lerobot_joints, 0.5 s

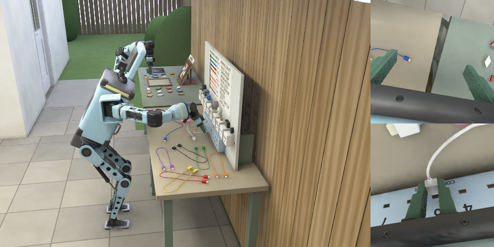R joints 121 43 -92 84 -109 67 -136, 685 -277 60, 48 1 -88, -3 100 0, 19. L joints 22 123 47 112 -44 106 -135, 336 328 338, 0 0 -100, 0 100 0, 110. Torso joints 375. Base. Camera 254 -2586 1160, 12 91 -41, 99 -13 0
{"right_j1.pos": 120.6, "right_j2.pos": 43.2, "right_j3.pos": -92.5, "right_j4.pos": 84.2, "right_j5.pos": -108.6, "right_j6.pos": 66.8, "right_j7.pos": -136.2, "right_grip.pos": 17, "left_j1.pos": 21.9, "left_j2.pos": 123.1, "left_j3.pos": 46.6, "left_j4.pos": 112.0, "left_j5.pos": -43.9, "left_j6.pos": 105.6, "left_j7.pos": -134.9, "left_grip.pos": 100, "t1.pos": 374.9, "forward.pos": 0.0, "left.pos": 0.0, "turn_left.pos": 0.0}

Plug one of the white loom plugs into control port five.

{"right_j1.pos": 120.0, "right_j2.pos": 39.9, "right_j3.pos": -92.0, "right_j4.pos": 77.1, "right_j5.pos": -107.3, "right_j6.pos": 65.7, "right_j7.pos": -140.2, "right_grip.pos": 0, "left_j1.pos": 21.7, "left_j2.pos": 123.3, "left_j3.pos": 46.5, "left_j4.pos": 111.8, "left_j5.pos": -44.0, "left_j6.pos": 105.5, "left_j7.pos": -135.0, "left_grip.pos": 100, "t1.pos": 374.9, "forward.pos": 0.0, "left.pos": 0.0, "turn_left.pos": 0.0}
